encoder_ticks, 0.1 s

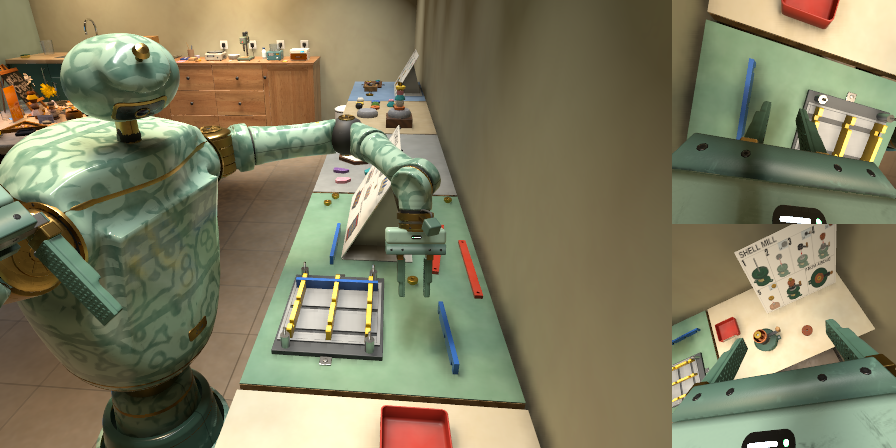R joints 32 93 32 116 -126 123 -15, 395 -448 441, 68 -2 -73, -1 -100 2, 110. L joints 102 41 -96 92 -102 79 -47, 559 145 135, 10 -34 -93, -96 -27 -1, 36. Torso joints 280. Base. Camera 658 -601 652, -29 84 -45, 95 32 -2
2414,3111,2409,3369,616,3446,1879,110,3214,2511,960,3100,885,2945,1512,36,280,0,0,2048

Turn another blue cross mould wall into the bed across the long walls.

2414,3111,2408,3369,616,3446,1879,110,3189,2485,957,3020,897,2934,1456,36,280,0,0,2048
